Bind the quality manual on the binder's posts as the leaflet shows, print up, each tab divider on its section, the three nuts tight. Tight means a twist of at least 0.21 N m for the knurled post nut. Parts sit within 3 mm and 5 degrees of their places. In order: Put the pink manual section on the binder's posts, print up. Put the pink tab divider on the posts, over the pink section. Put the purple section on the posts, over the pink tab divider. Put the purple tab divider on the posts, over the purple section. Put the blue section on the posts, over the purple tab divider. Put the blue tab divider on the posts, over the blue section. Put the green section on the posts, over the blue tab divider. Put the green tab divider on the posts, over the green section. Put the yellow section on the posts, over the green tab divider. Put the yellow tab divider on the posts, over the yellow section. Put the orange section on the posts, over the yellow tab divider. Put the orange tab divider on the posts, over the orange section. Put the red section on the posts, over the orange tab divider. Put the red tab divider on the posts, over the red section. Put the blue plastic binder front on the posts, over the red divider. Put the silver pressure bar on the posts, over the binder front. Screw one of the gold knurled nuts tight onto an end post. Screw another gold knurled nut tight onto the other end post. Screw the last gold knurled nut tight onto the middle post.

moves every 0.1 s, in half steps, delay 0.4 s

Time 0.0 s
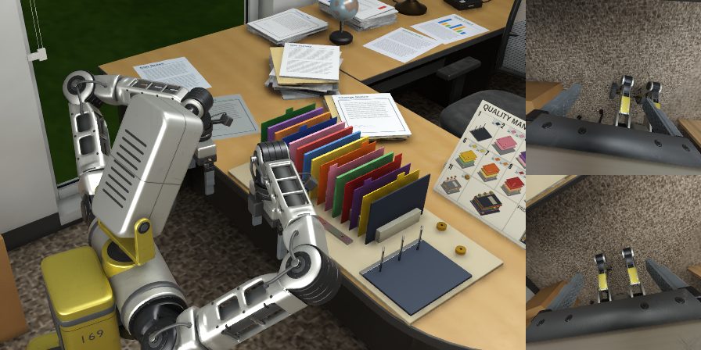C536 R509747525500600500545500410110e525704456 L466755589500600500545500410110e397704608

hold
B500500502
B500500506
B500500513
B500500520
B500500527
B500500533
L498500501 B500500539
R498500501 B500500544
B500500550
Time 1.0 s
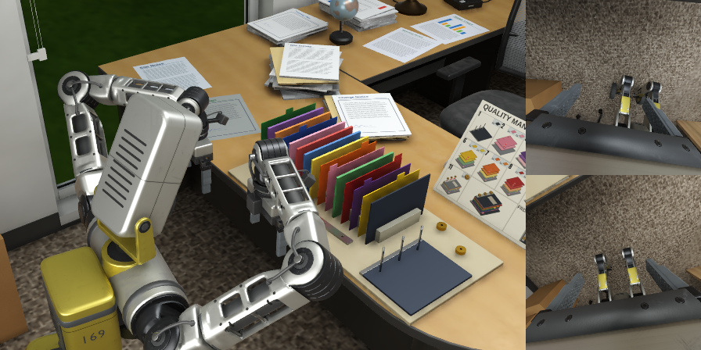C536 R507747528500600500548500412110e526704459 L463755590500600500548500412110e393704607

B500500555
B500500561
B500500565
B500500570
B500500573
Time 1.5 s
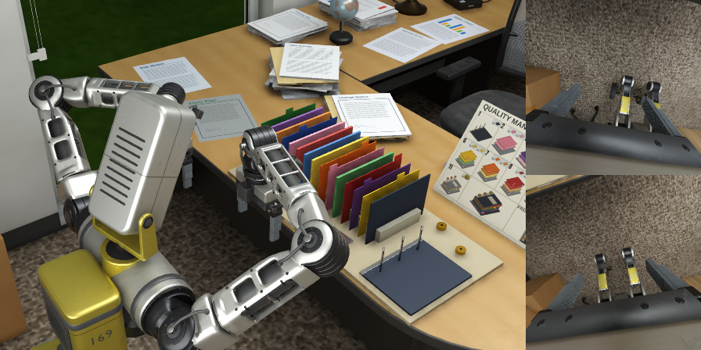C536 R502747538500600500559500419110e530704474 L450755594500600500559500419110e376704601

B500500577
B500500579
R498500501 L499500498 B500500582
B500500584
B500500586
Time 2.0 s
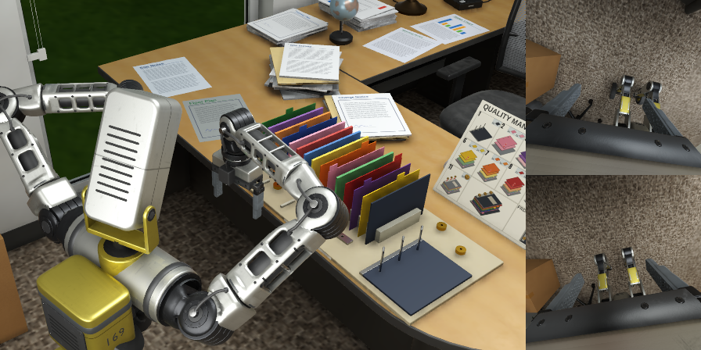C536 R489747556500600500578500437110e532704500 L423755596500600500578500437110e352704585

B500500586
B500500587
B500500587
B500500586
B500500584
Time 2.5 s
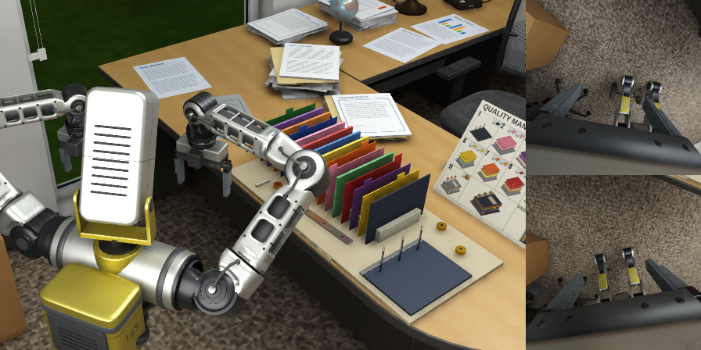C536 R470747570500600500592500461110e526704531 L396755591500600500592500461110e328704557

B500500583
B500500581
B500500578
B500500575
R501500502 B500500572
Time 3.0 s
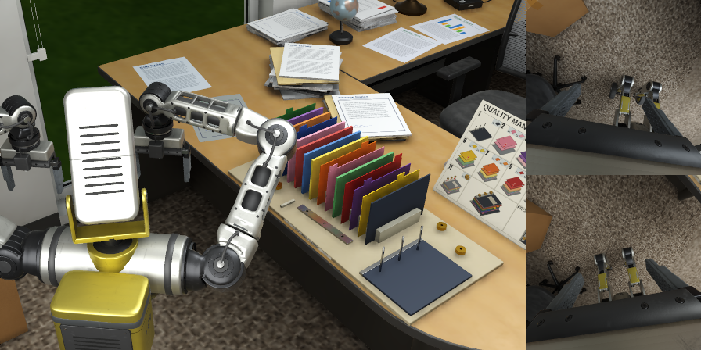C536 R444747579500600500600500492110e510704560 L367755576500600500600500492110e314704523

B500500568
B500500563
B500500558
B500500553
B500500548
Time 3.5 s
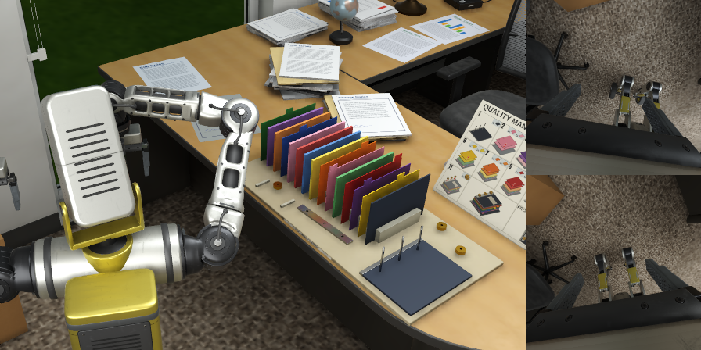C536 R417747580500600500597500524110e488704581 L345755553500600500597500524110e311704489

R502500499 B500500543
B500500536
L499500503 B500500530
B500500523
B500500517
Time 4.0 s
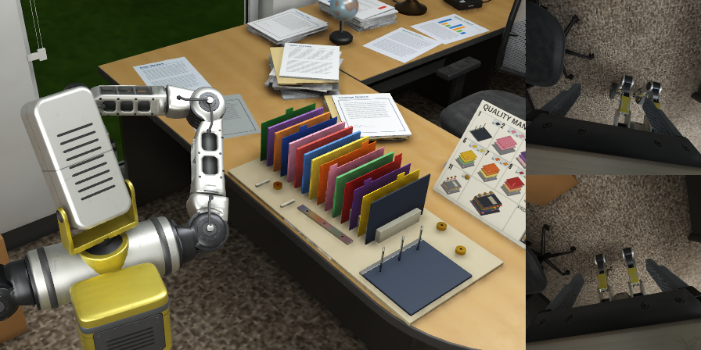C536 R400747576500600500590500544110e469704591 L335755534500600500590500543110e315704465

R501500502 B500500510
B501500504
B507500501
B517500500
B529500500
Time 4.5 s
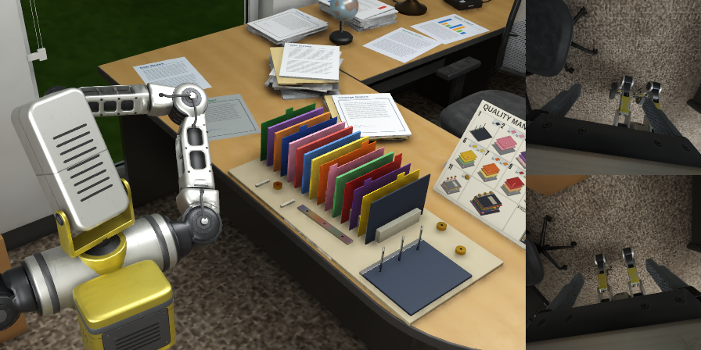C536 R392747573500600500585500552110e459704595 L332755525500600500585500552110e319704454

B541500500
B550500500
B557500500
B562500500
B566500500
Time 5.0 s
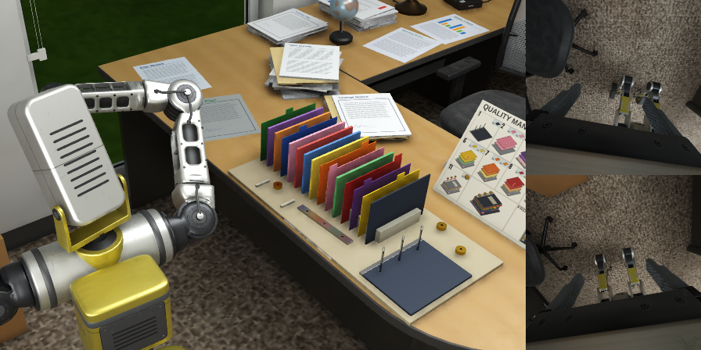C536 R388746578500600500585500553110e455704601 L328755529500600500585500553110e316704458

B567500500
B566500500
B562500500
B557500500
B549500500
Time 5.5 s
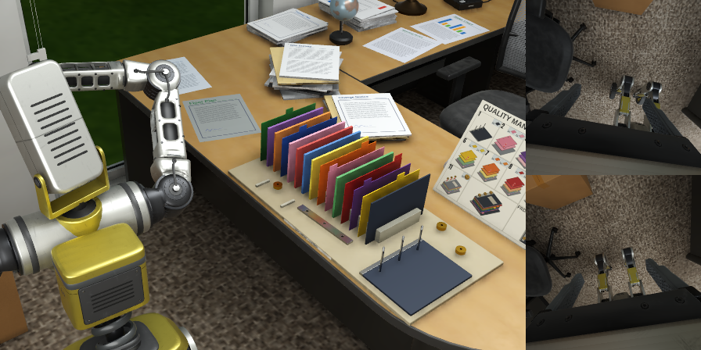C536 R373747601500600500585500553110e439704627 L314755552500600500585500553110e299704484

B540500500
B530500500
B518500500
B507500499
B500500495
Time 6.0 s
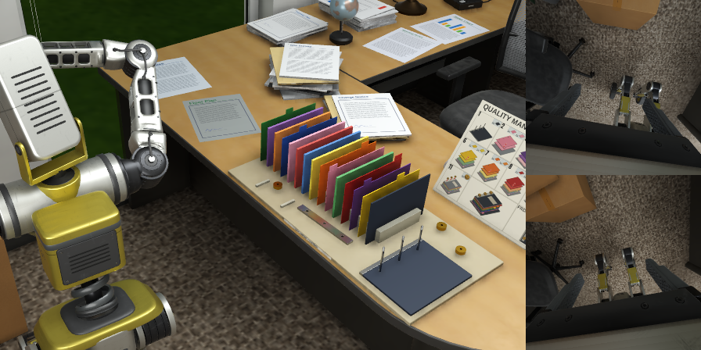C536 R354747631500600500585500553110e422704654 L294755582500600500585500553110e282704511

B499500488
B500500480
L501500502 B501500471
L501500502 B501500463
R503500501 B500500456
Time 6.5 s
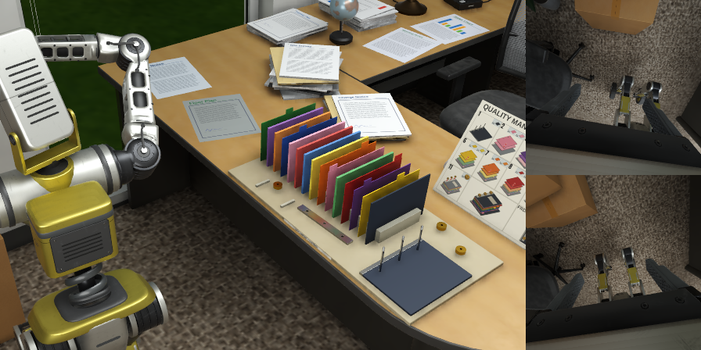C536 R350747638500600500585500553110e418704661 L290755590500600500585500553110e277704519

B500500449
B500500442
L501500502 B500500436
B500500431
B500500426
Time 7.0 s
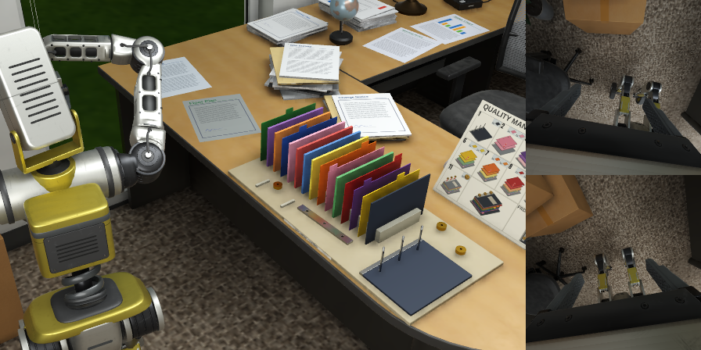C536 R359747642500600500590500543110e429704657 L294755601500600500590500543110e273704532

B500500422
B500500420
B500500418
B500500416
B500500415
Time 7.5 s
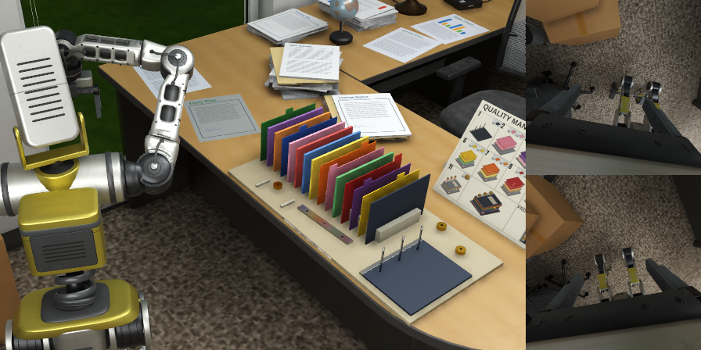C536 R380747646500600500598500520110e451704644 L307755622500600500598500520110e270704560

B500500415
B500500417
B500500419
B500500421
B500500425
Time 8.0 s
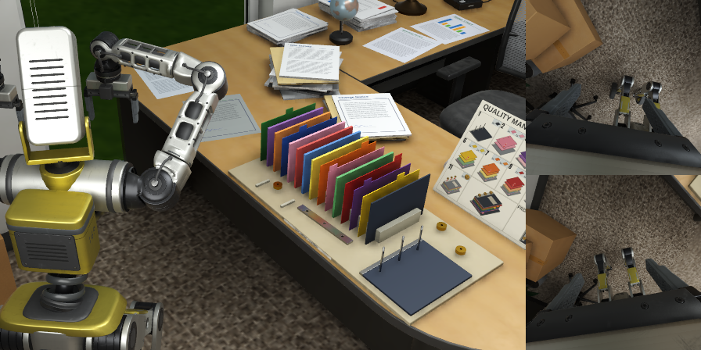C536 R406747645500600500599500489110e473704621 L329755644500600500599500489110e275704596

B500500429
B500500434
B500500440
B500500447
B500500453
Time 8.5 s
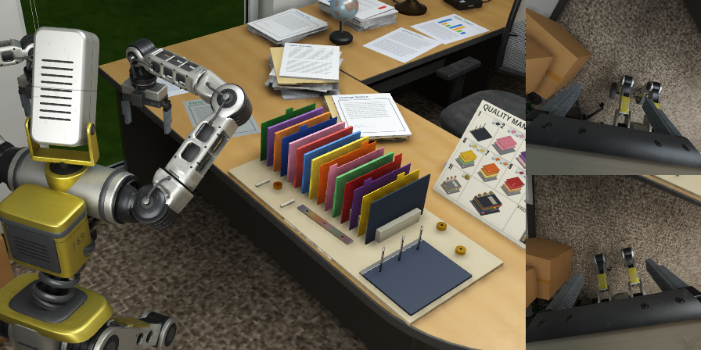C536 R429747635500600500592500460110e487704593 L356755657500600500592500460110e290704627

B500500460
B500500468
L498500501 B500500477
R498500501 B500500485
L497500499 B500500493
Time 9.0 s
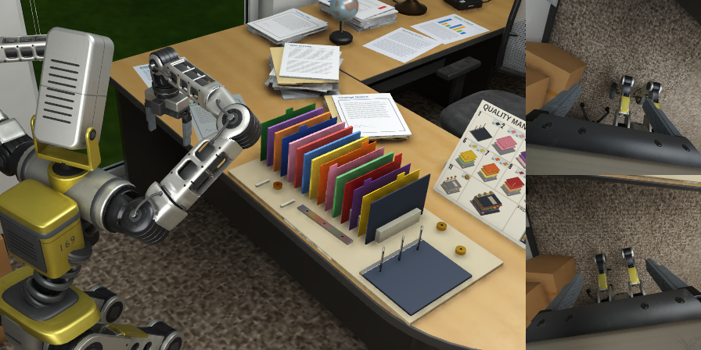C536 R443747625500600500582500443110e491704571 L375755661500600500582500443110e307704646

hold
hold
hold
hold
R500504500 L500502500
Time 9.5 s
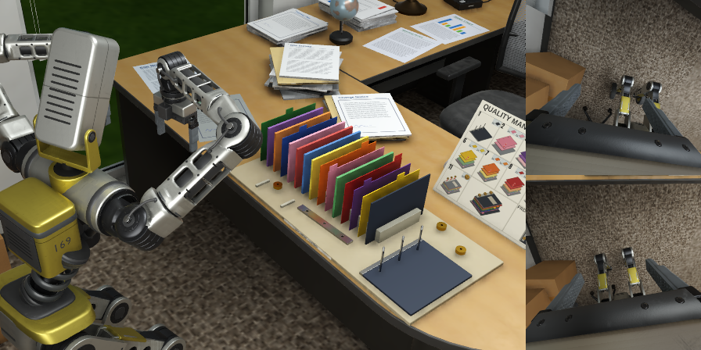C536 R449747620500600500576500436110e491704563 L384755662500600500576500435110e313704652

R500514500e500514500 L500514500e500514500
R500532500e500532500 L500532500e500532500
R500544500e500544500 L500546500e500544500
R500546500e500546500 L500548500e500546500
R500542500e500544500 L500542500e500544500
R500528500e499532498 L500528500e500532500
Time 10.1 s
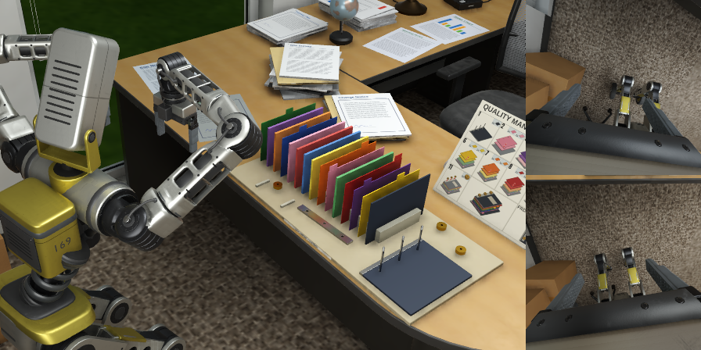C536 R449747620500600500577500436110e491705563 L384755662500600500576500436110e313705652

R500512500
hold
R500500500 L500500500
hold
hold
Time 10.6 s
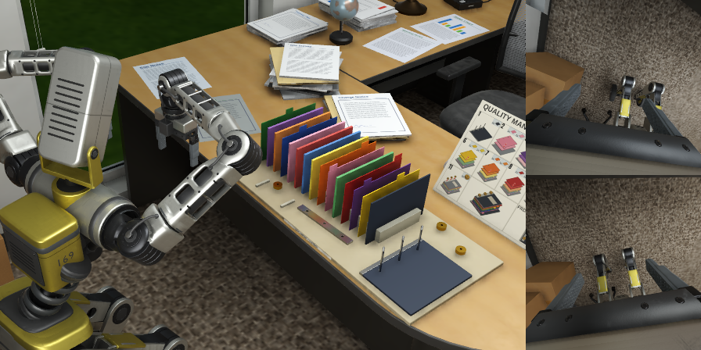C536 R449759620500600500576500436110e491716563 L384767662500600500576500436110e313716652

R501500502502510506460 L489500512
R503500505502524515460 L477500524
R505500508503540524460 L463500538
R506500513504552533460 L455500548
R507500515503560538464 L459500543
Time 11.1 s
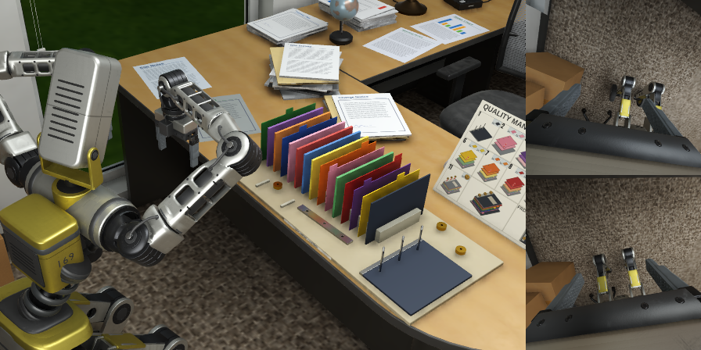C536 R449759620500600500576500435110e491716563 L384767662500600500576500435110e313716652

R510500515501562539500e527522461 L470502531
R512498516498564537500e523518462 L484500515
R512496519496564538500e521518466 L494500506
R513496520491564539500
R516498521491564539500
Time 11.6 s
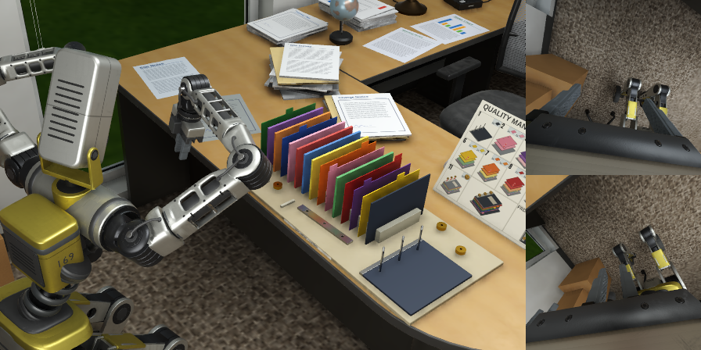C536 R450759623475596509539519410022e497721557 L374767672500600499576499436110e306725654

R516498521489564538500
R517498523489564538500
R518498524487562539500e510510470
R519498526487562539500e507506470
R520498528487562539500e505506471
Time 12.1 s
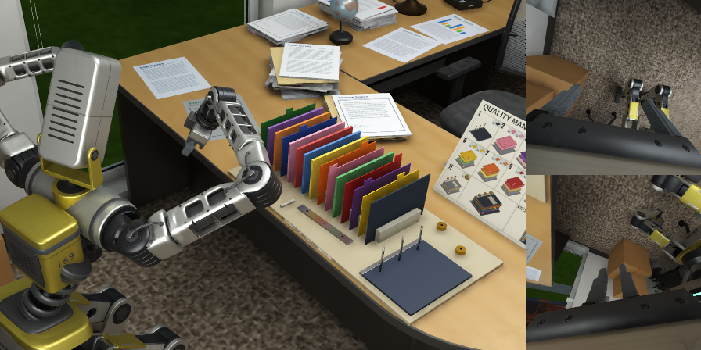C536 R454758628453584526475516404022e503726548 L373767674500600500576500435110e305726654

R523500528488562541500
R525500529489560542500
R525500529490560544500
R524502530492558548500
R525502529497554552500
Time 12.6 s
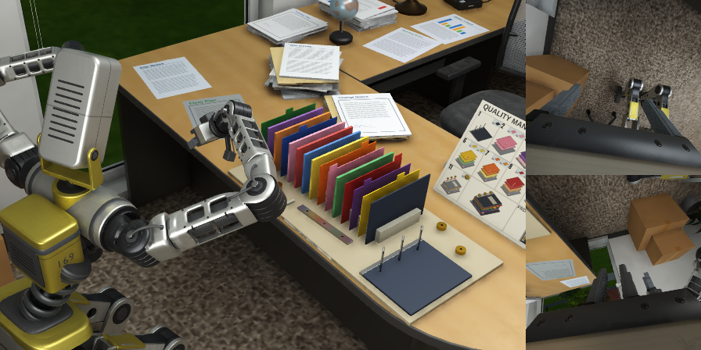C536 R459758635446569547426486434022e505729540 L373767674500600500576500436110e305726654

R526504526499550555500
R528504525499548558500
R529504524501544561500
R528506522500538564500
R531508518501534566500
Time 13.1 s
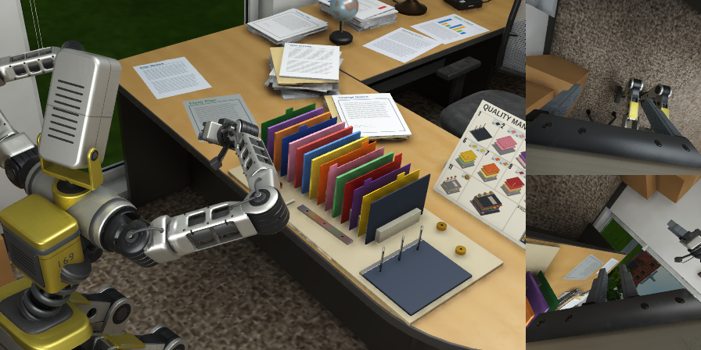C536 R466758643450549571418447479022e507733533 L373767674500600500576500435110e305726654

R530508517501532568500
R530510514502528570500
R534512512502526570500
R537514510499524569500
R536516508499524569500
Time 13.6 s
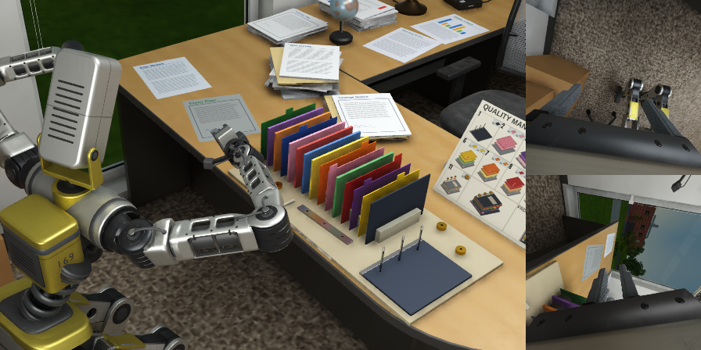C536 R474760648459522588458409503022e509741529 L373767674500600500576500435110e305726654

R536518508500526571500
R538520504500528571500
R542520502501530568500
R542522499501532566500
R542524499503536564500
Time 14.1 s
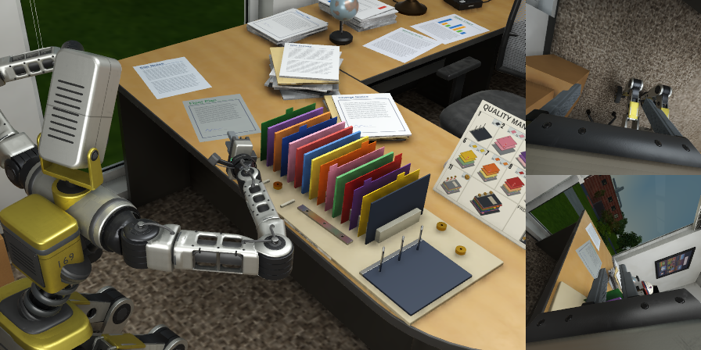C536 R483763651475499597523403506022e512761527 L373767674500600500576500435110e305726654

R544526495506540562500
R546526494510544560500
R547526492512548556500
R546526490514552552500
R545528485516556547500
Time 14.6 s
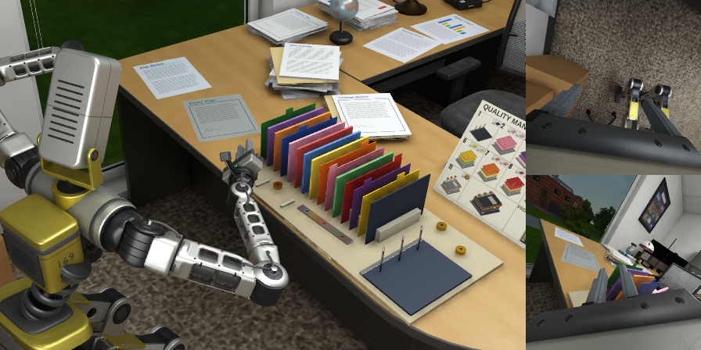C536 R493768651504491600571431491022e508782527 L373767674500600500576500435110e305726654

R546528483518560543500e453564568
R547526484516560537500
R547518496514550526500
R548512512511534517500
R552506529505518508500
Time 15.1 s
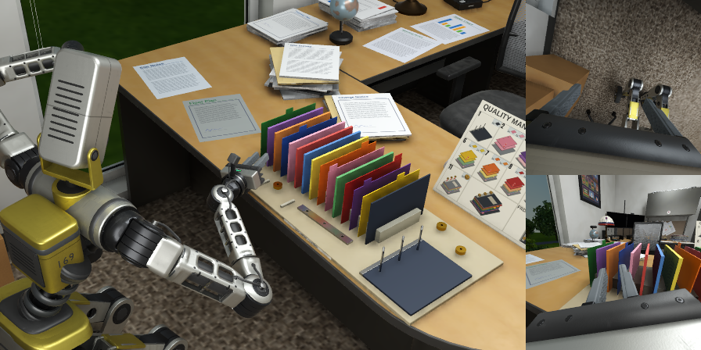C536 R506776648556495583581480445022e499802536 L373767674500600500576500435110e305726654

R554502537
R547500537
R535498530
R519498519e506486510
hold
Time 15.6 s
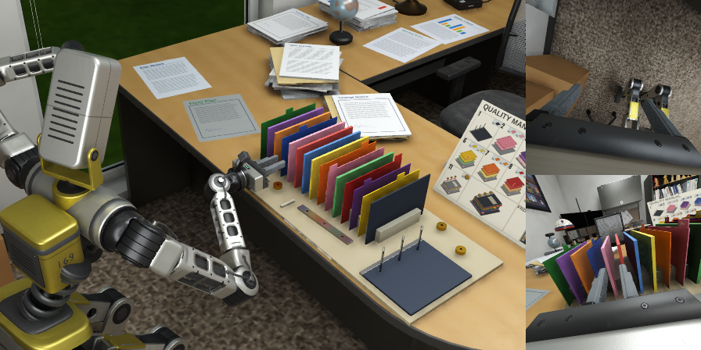C536 R520780650580500560560500420022e491810552 L373767674500600500576500435110e306726654

hold
R500500500500500500500
R498498501
R489492502
R478486502
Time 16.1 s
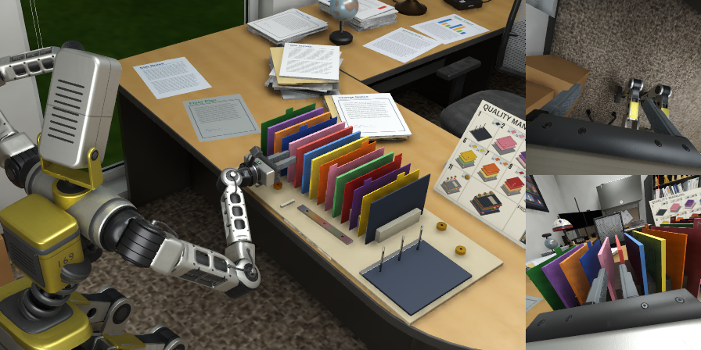C536 R526780655580500560560500420022e492807555 L373767674500600500576500435110e305726654

R473484503499498498500
R475486502
R485492502
hold
hold
hold
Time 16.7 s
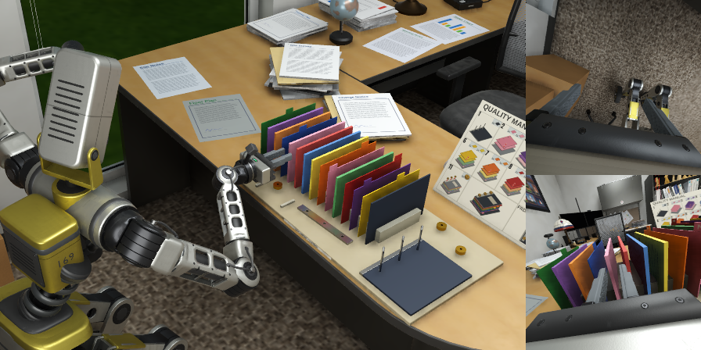C536 R523778655580500560560500420022e491807557 L373767674500600500576500435110e305726654

R509500506
R520500513
R527500521501498502500
R531500523
R528500522
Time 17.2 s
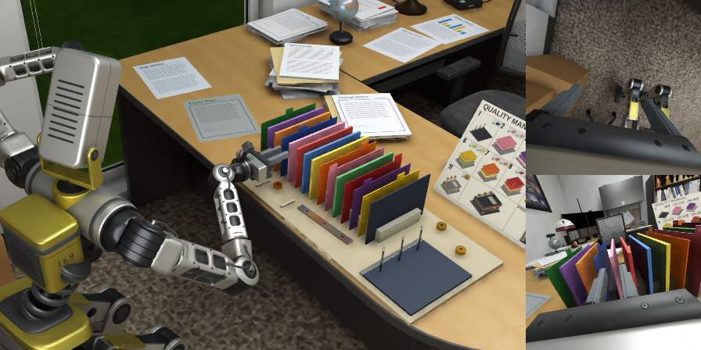C536 R521777656579500561561499421022e491807558 L373767674500600500576500435110e305726654

R522500517
R513500509
hold
hold
R500500500500500500478
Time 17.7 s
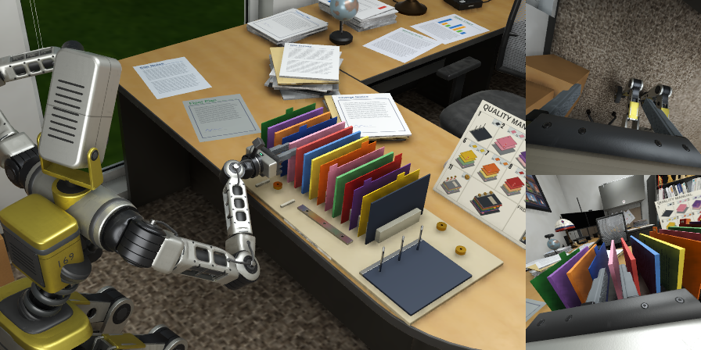C536 R528777661579500561561500421022e491805561 L373767674500600500576500435110e305726654

hold
hold
hold
hold
hold
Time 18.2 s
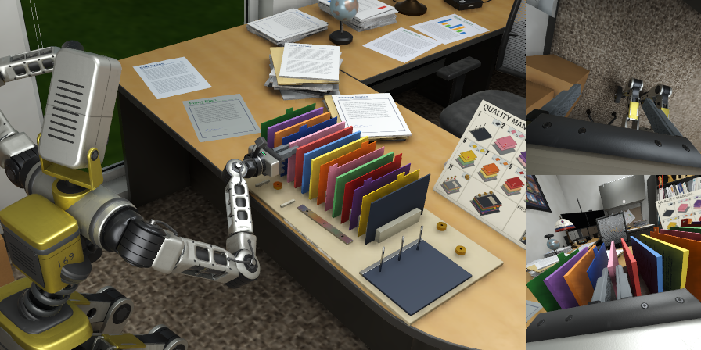C536 R529777662579500561561500421006e491804561 L373767674500600500576500435110e305726654

R498480501e508488505
R498458501e512478511
R500424500e515466519
R500404500503500498500e516458525
R500388500
R500388500
R500384500
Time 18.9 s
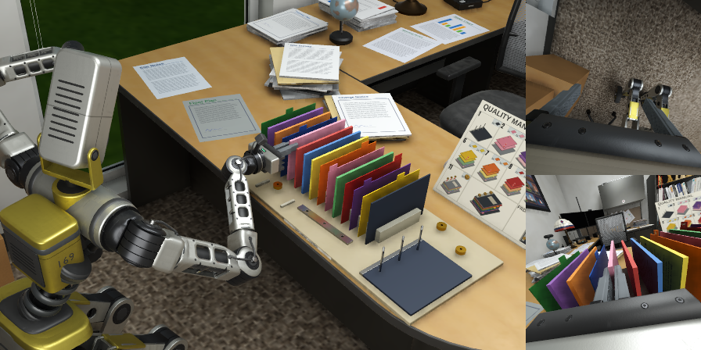C536 R529773662579501561561500421006e493802563 L373767674500600500576500435110e305726654

R501388497
R508398483507500500500e513442518
R520416464513500506500
R535458435520500513500
R545500414527500521500
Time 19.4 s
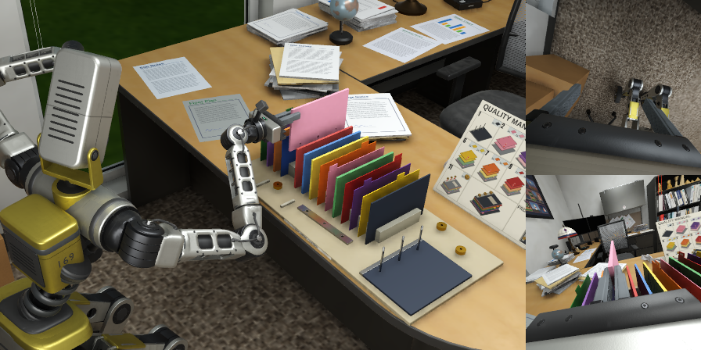C536 R529746662579501561561500421006e496788571 L373767674500600500576500435110e305726654

R553522405531500523500
R554522402533500522500
R552522403531500523500e510542423
R552524403531502523500e506536423
R552522403531502523500
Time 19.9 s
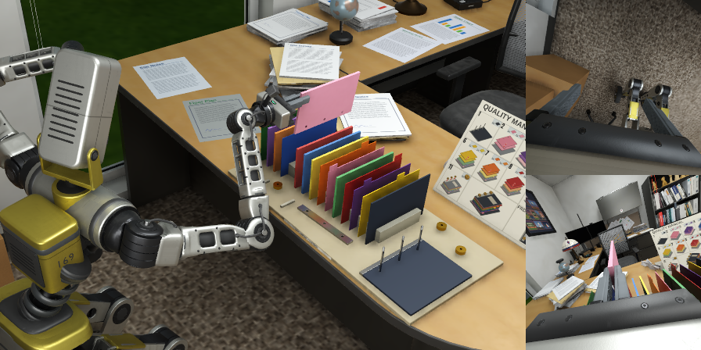C536 R536730649579500561560517422006e500783568 L373767674500600500576500435110e305727654

R552524403531500523500
R554522402531500523500
R554522402531502523500
R552522403529502524500
R552522403529502524500
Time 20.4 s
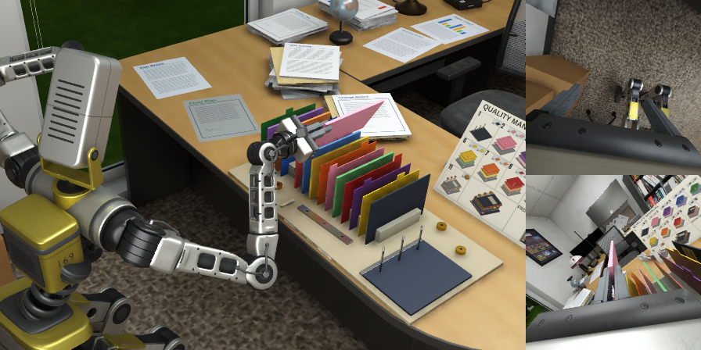C536 R549736623579500562553551432006e502795547 L373767674500600500576500435110e305726654

R552522403531502523500
R552522403531502523500
R554524402531502523500
R554522402531500523500
R552524403531500523500
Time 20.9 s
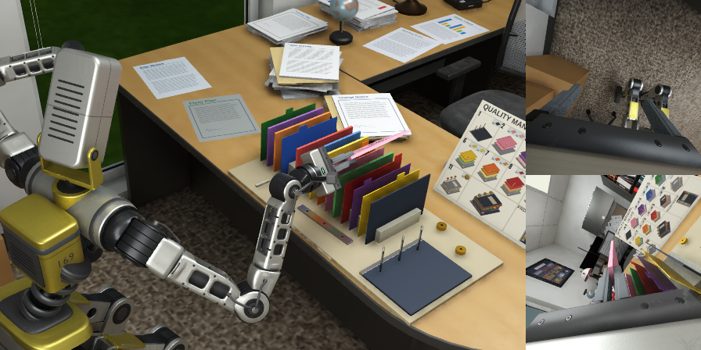C536 R563742597579500562539578451006e498803531 L373767674500600500576500435110e305726654

R552522403529502524500
R551528406529502524500
R551534408528500522500
R548550415523500518500
R544564424519502514500
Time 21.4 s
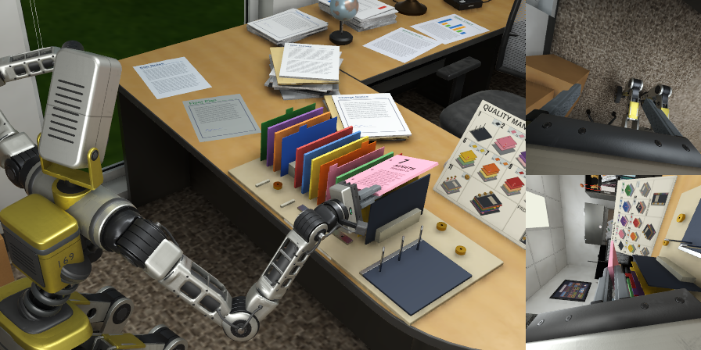C536 R577749571578499562520595476006e493808522 L373767674500600500576500435110e305726654

R538582440513502509500
R531592456
R523586469503502501500
R517568478
R509548487
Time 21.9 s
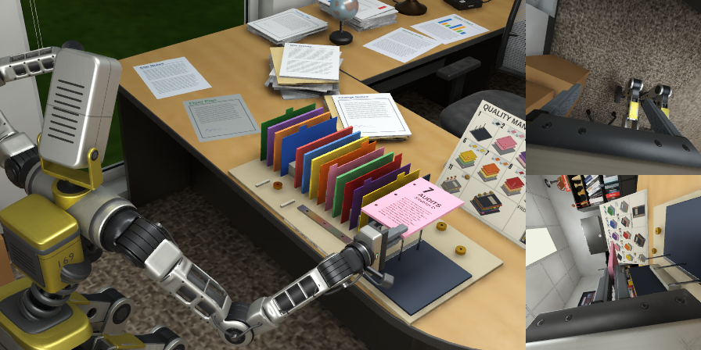C536 R589760548579500562502600498006e492808519 L373767674500600500576500435110e305726654

R504528495
R502512499
hold
hold
hold
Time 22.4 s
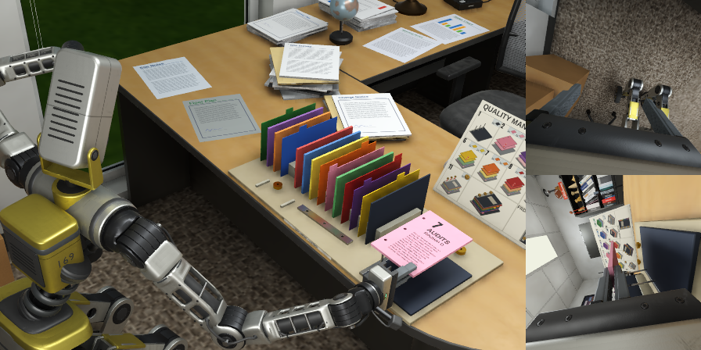C536 R595780540579499561500600501006e488812520 L373767674500600500576500435110e305726654

hold
hold
R500496500
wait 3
R496504498501500502500
R492508495
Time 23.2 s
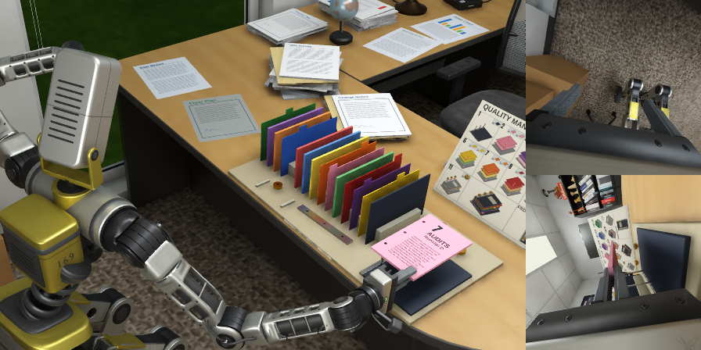C536 R595782539579500561500600500006e488813520 L373767674500600500576500435110e305726654

R493512497
R497512499
hold
hold
hold
R500516500
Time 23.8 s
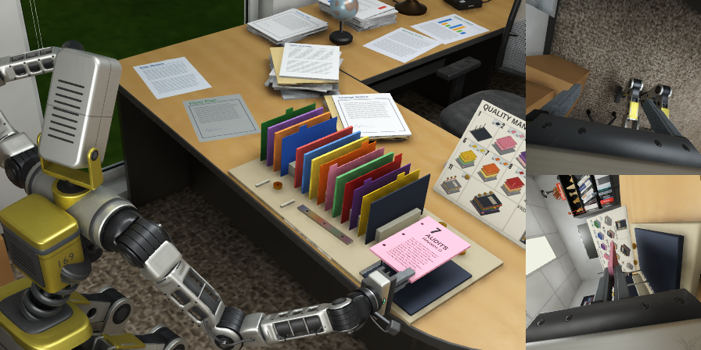C536 R594783539579500561499600501006e487814520 L373767674500600500576500435110e305726654

R500536500
R498552501
R498554501
R500552500
R500544500500500500510
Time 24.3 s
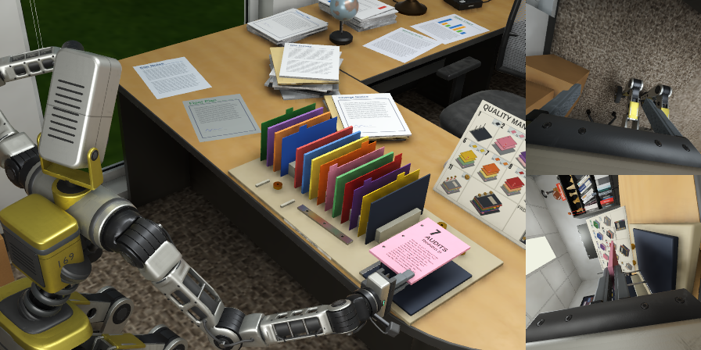C536 R594786539579500561499600500006e486814520 L373767674500600500576500435110e305726654

R500524500500500500507
hold
R500500500
hold
hold
